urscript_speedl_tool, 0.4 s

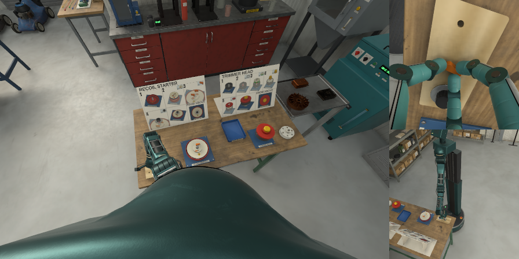R -209 888 276, 0 100 0, -1 0 100, 13, tips 0 -21 152, 10 6 152, -11 6 152. Base. Camera 918, 0 86 52, 100 0 0

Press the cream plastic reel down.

speedl(in_tool([-0.005, 0.004, -0.046, -0.13, 0.09, -0.14]), a=5)
rq_move(255)
set_thumb([0.000, 0.000, 0.000])
set_index([0.000, 0.000, 0.000])
set_middle([0.000, 0.000, 0.000])
set_base([0.000, 0.000, 0.000])
